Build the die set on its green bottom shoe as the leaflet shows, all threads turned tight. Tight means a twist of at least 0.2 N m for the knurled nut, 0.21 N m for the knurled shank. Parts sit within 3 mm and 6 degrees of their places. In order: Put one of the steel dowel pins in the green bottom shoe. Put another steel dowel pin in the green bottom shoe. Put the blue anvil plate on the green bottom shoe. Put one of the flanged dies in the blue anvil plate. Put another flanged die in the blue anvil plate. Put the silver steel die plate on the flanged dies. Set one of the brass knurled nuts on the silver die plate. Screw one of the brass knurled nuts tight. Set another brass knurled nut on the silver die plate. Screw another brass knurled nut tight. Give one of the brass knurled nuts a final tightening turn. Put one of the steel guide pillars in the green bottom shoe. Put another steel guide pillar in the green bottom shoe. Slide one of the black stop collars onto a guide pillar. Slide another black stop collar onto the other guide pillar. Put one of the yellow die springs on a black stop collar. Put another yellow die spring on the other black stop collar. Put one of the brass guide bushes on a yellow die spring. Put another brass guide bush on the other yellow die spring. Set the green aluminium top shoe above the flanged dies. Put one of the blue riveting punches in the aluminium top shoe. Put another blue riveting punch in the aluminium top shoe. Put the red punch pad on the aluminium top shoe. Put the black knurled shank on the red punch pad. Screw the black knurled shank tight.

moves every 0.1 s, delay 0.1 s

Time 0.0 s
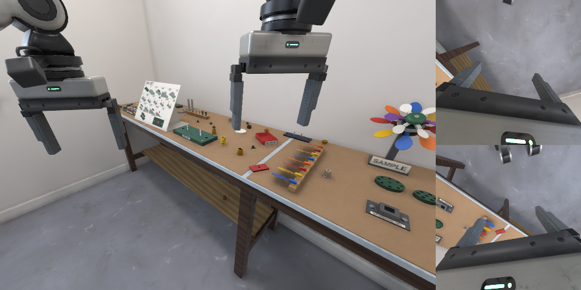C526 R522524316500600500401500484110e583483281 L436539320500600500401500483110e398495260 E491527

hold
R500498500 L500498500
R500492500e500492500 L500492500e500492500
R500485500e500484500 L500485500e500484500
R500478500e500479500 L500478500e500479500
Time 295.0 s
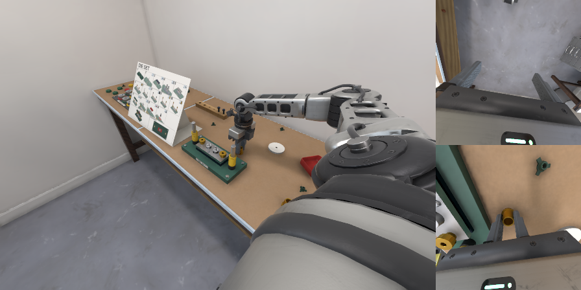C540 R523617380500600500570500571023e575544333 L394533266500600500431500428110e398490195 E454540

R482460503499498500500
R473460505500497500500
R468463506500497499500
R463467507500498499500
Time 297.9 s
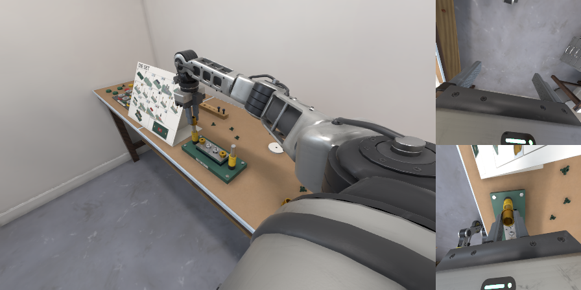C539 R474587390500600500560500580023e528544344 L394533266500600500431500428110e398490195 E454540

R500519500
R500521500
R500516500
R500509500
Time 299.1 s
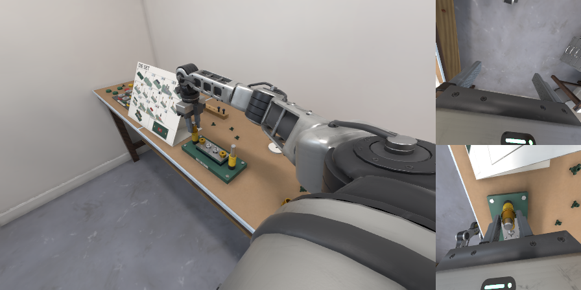C539 R474597390500600500560500580033e529548343 L394533266500600500431500428110e398490195 E454540

R500481500
R502473499
R505472495
R513479488
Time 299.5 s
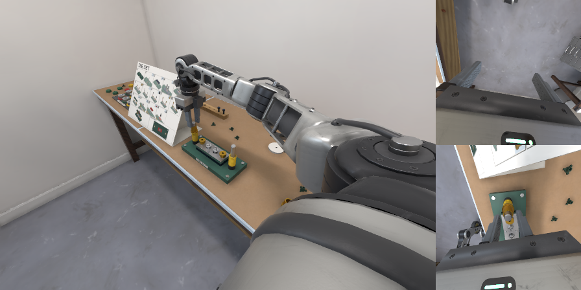C539 R475589390500600500560500580033e529545344 L394533266500600500431500428110e398490195 E454540

R523489478
R528499474
R524505476
R515506484
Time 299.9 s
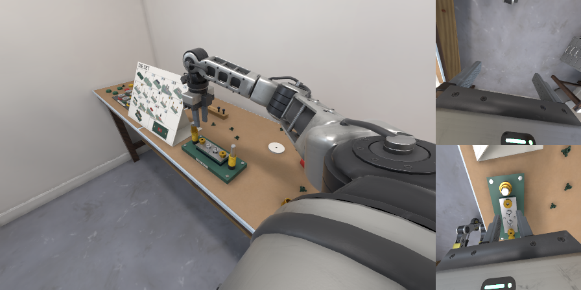C539 R484585381500600501560499580033e542545344 L393533266500600500431500428110e398490195 E454540

R507504493
hold
hold
hold
B495500500
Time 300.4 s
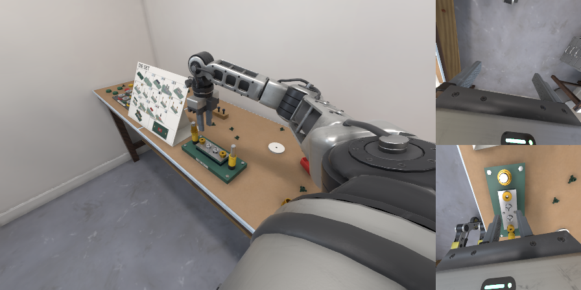C539 R487586378500600500560500580033e549546343 L394533266500600500431500428110e398490195 E454540

B483500501
B470500501
B463500501
B468500501
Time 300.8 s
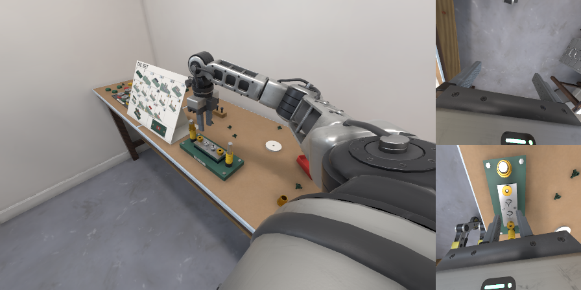C540 R487587378500600500560500580033e549546342 L394533266500600500431500428110e398490195 E454540

B482500501
hold
hold
hold
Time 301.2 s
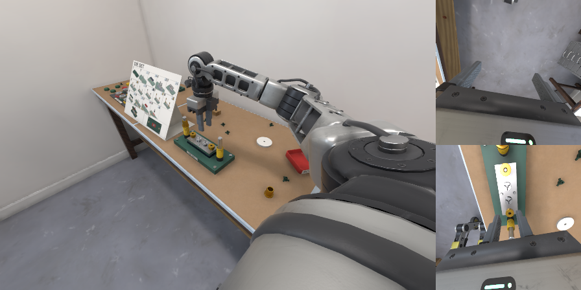C539 R487586378500600500560500580033e549546343 L394533266500600500431500428110e398490195 E454540

hold
hold
hold
R509496492500501500500
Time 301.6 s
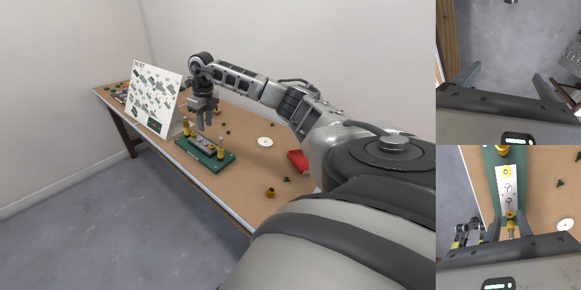C539 R487586378500600500560500580033e549546343 L393533266500600500431500428110e398490195 E454540

R519492483500502500500
R530491474500502500500
R536494467500502500509
R540499464500503500500
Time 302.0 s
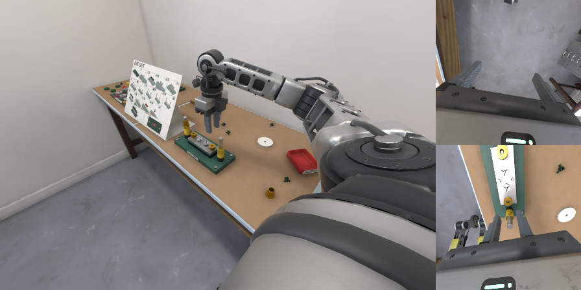C539 R497584369500600501562500578033e558544341 L394533266500600500431500428110e398490195 E454540

R541504463499503500500
R541509463499503500500
R540514463
R539518464499502500500
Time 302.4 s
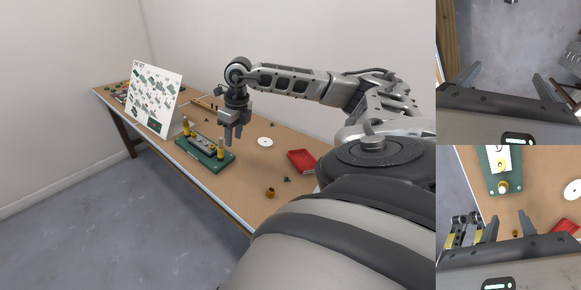C539 R514586354500600501565499576042e580536331 L394533266500600500431500428110e398490195 E454540

R538522466499503500500
R537526467
R535528468500502500500e519473469
R533531470500502500500e514479474
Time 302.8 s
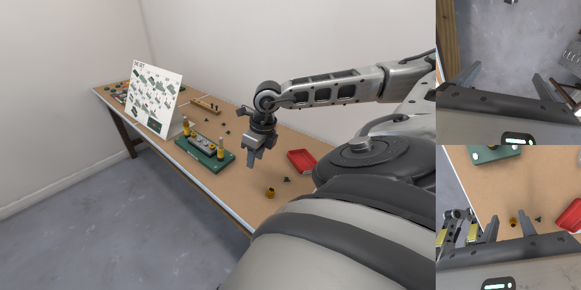C539 R530596339500600500568500574042e594521316 L394533266500600500431500428110e398490195 E454540

R530532473499502500500
R524527478499502500500
R516519485500502500500
R508510493
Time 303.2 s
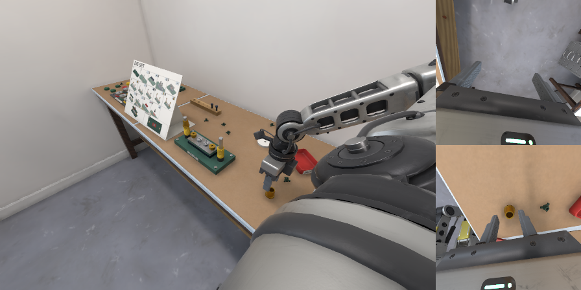C539 R542609328500600500570500571042e598513308 L394533266500600500431500428110e398490195 E454540

hold
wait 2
R499500500
hold
R500503500
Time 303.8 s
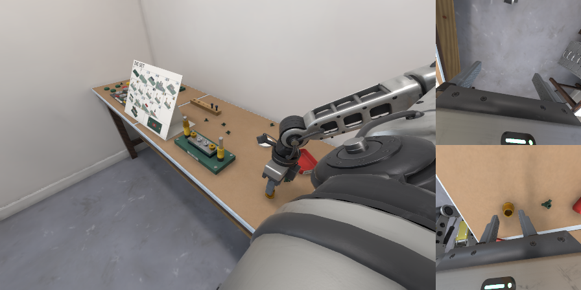C539 R543610327500600500570500571042e598512307 L394533266500600500431500428110e398490195 E454540

R500508501
R500513501
R500517501
R500516500
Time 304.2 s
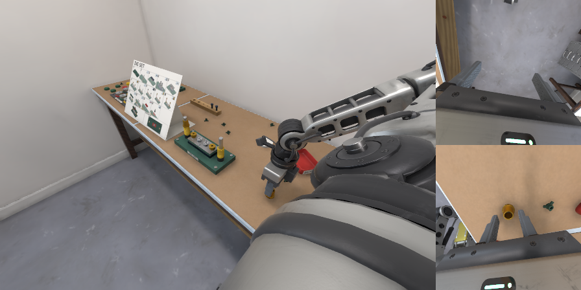C539 R543613328500600500570500571042e597514309 L394533266500600500431500428110e398490195 E454540

R500510500
R500504500
hold
R500501500
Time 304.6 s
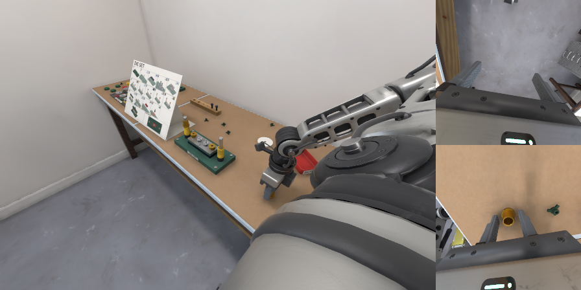C539 R543618328500600500570500571042e596517312 L394533266500600500431500428110e398490195 E454540

R500500500500500500460
R500500500500500500460
R500500500500500500467
hold
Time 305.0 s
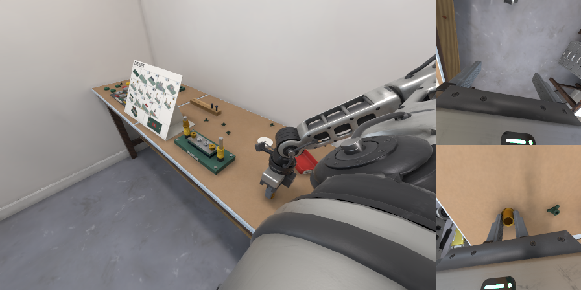C539 R543618328500600500570500571023e596517312 L394533266500600500431500428110e398490195 E454540

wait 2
R499489501
R496477503
R489467509
R481463517
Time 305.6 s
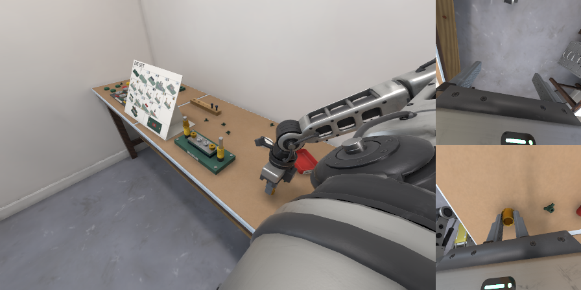C539 R542612329500600500570500571023e597515310 L394533266500600500431500428110e398490195 E454540

R475463523
R471466525
R468469527
R467472529
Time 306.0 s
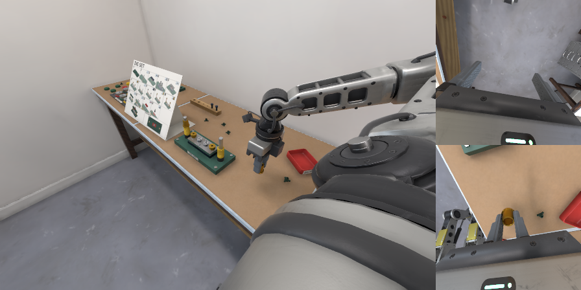C539 R531596339500600500570500571023e596518313 L394533266500600500431500428110e398490195 E454540

R466476531
R465479532
R464483532
R465486531
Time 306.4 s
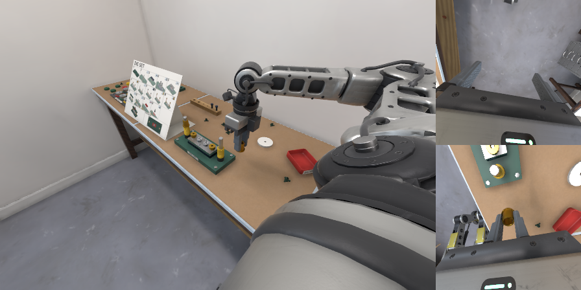C539 R516586352500600499570500571023e586531326 L394533266500600500431500428110e398490195 E454540

R471492525e467518521
R480496517e476511513
R490498509e488505506
hold
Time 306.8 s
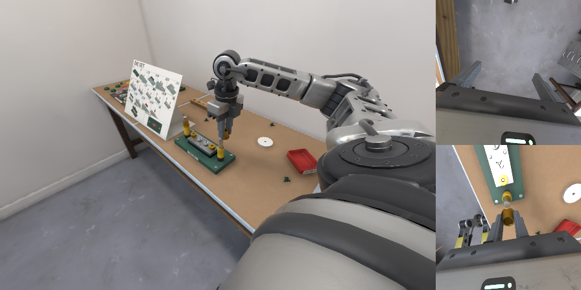C539 R505583361500600500570500571023e571540336 L394533266500600500431500428110e398490195 E454540

hold
hold
hold
R497501504
R494502507
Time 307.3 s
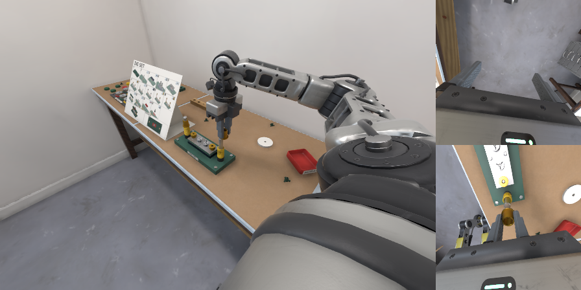C539 R504583361500600500570500571023e571541336 L394533266500600500431500428110e398490195 E454540

R493504507
R496505504
R498506502
R500506501
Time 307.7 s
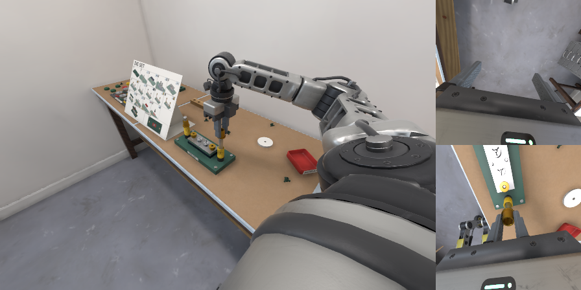C539 R502585364500600500570500571023e568542337 L394533266500600500431500428110e398490195 E454540

R500507500
R500507500
hold
hold
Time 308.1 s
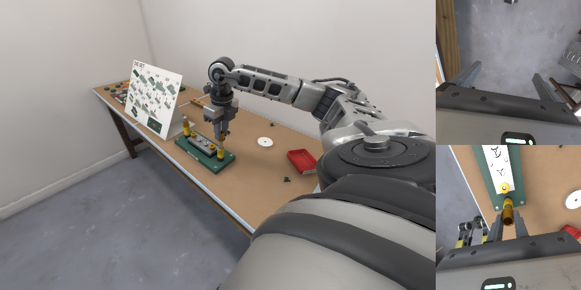C539 R502588364500600500570500571023e568543337 L394533266500600500431500428110e398490195 E454540

hold
R500506500
R500512500
R501518500
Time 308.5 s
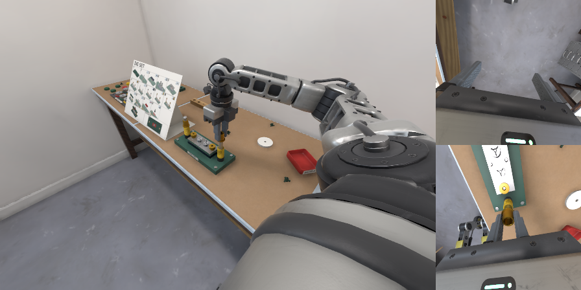C539 R502589364500600500570500571023e568543337 L394533266500600500431500428110e398490195 E454540

R500521500
R500517500
R500510500
hold
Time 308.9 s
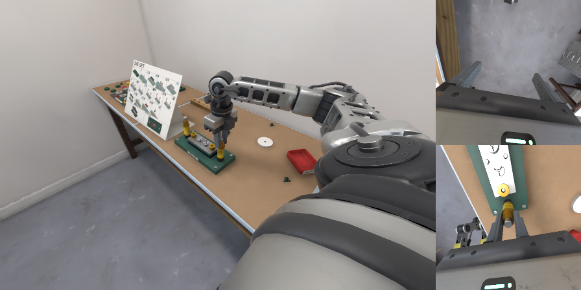C539 R502597364500600500570500571023e568545336 L394533266500600500431500428110e398490195 E454540

hold
hold
R500502500500500500510
hold
hold
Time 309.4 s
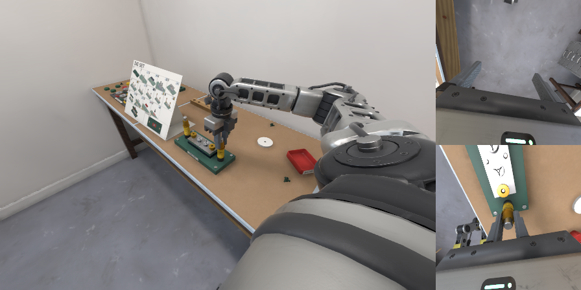C539 R502597364500600500570500571028e568545336 L394533266500600500431500428110e398490195 E454540

hold
R500493499
R500482499
R501471498
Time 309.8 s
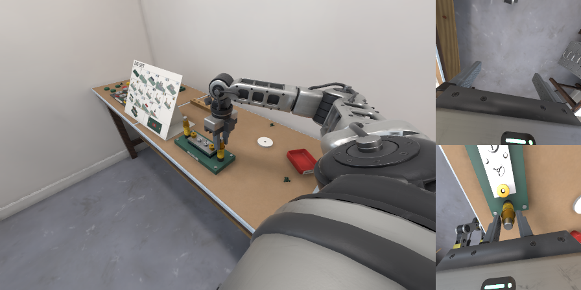C539 R502597364500600500570500571033e569545336 L394533266500600500431500428110e398490195 E454540

R502465494
R504462486
R506460476
R508459470
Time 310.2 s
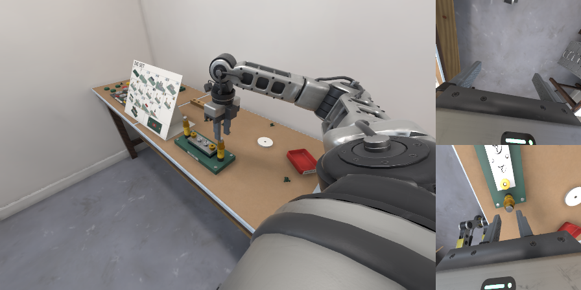C539 R503580360500600500570500571033e570540336 L394533266500600500431500428110e398490195 E454540

R509460468
R509466472
R507474478
R504484486
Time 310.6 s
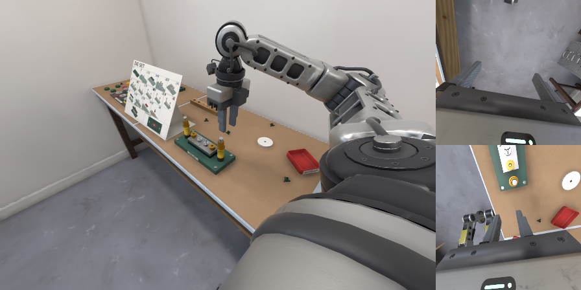C539 R507565347500600501570500571033e573536335 L394533266500600500431500428110e398490195 E454540

hold
hold
hold
R500500500
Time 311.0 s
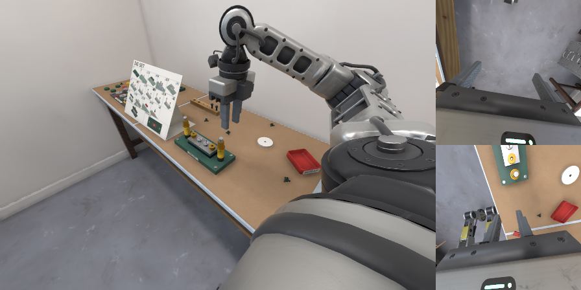C539 R508562345500600500570500571033e573536335 L394533266500600500431500428110e398490195 E454540

hold
B502500500
B506500500
B511500500
B516500500
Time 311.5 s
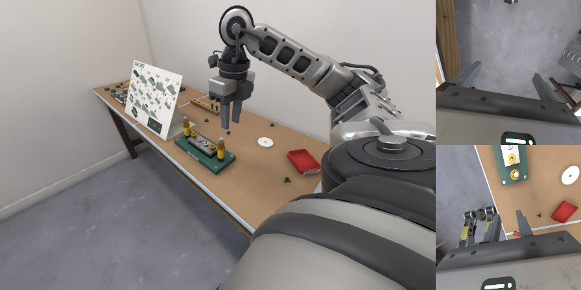C539 R508562345500600500570500571033e572536336 L393533266500600500431500428110e397490196 E454540

B520500500
B524500500
B528500500
B532500500
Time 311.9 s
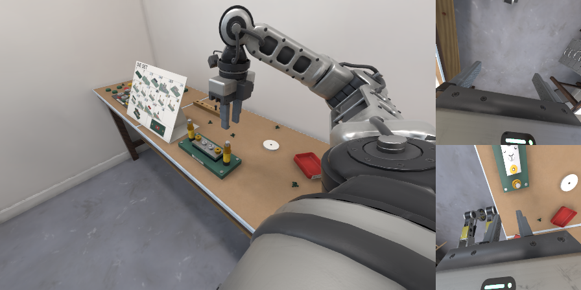C539 R508562345500600500570500571033e573536335 L393533266500600500431500428110e398490195 E454540

B535500501
B539500501
B543500500
B547500500
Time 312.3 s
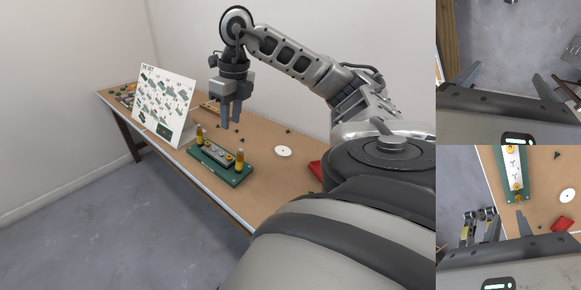C539 R508562345500600500570500571033e573536335 L393533266500600500431500428110e398490195 E454540

B551500500
B554500500
B557500500
B559500501
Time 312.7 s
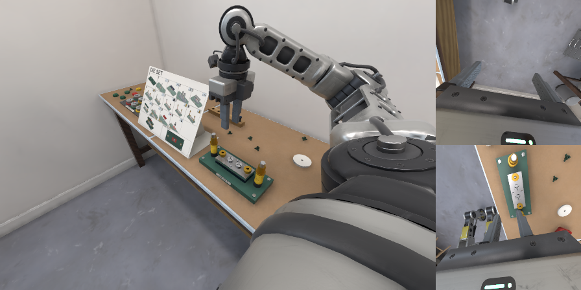C539 R508562345500600500570500571033e571536337 L393533266500600500431500428110e395490197 E454540

B562500501
B564500500
B567500500
B569500501
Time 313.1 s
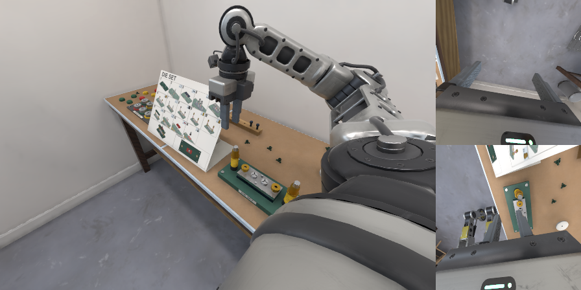C539 R508562345500600500570500571033e573536335 L393533266500600500431500428110e398490195 E454540

B571500501
B572500500
B573500500
B574500501
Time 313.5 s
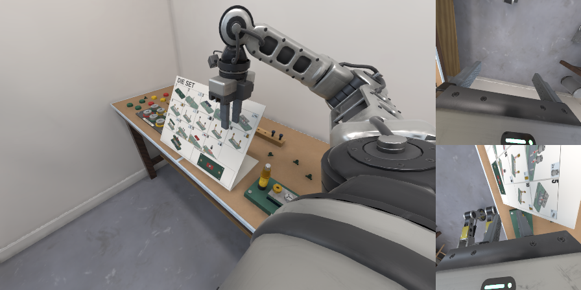C539 R508562345500600500570500571033e573536335 L394533266500600500431500428110e398490195 E454540

B575500501
B576500500
B576500500
B576500501
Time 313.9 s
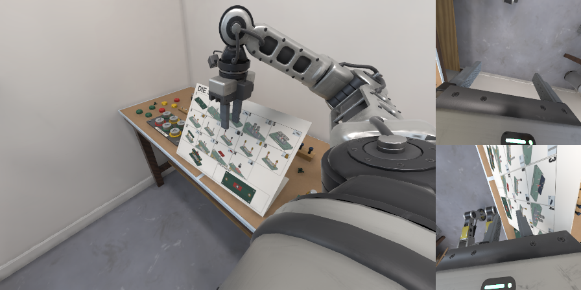C539 R508562345500600500570500571033e570536338 L394533266500600500431500428110e395490198 E454540

B576500501
B575500500
B574500500
B573500500
